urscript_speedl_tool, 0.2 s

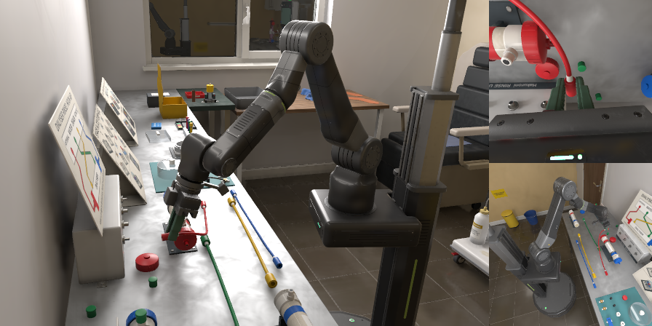R -165 541 919, -32 94 -12, 37 0 -93, 17. Base. Camera 663, 1 36 93, 100 -3 0

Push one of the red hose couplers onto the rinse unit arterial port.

speedl(in_tool([-0.098, -0.105, 0.038, 0.13, 0.03, 0.29]), a=5)
rq_move(254)
set_base([0.000, 0.000, 0.00])
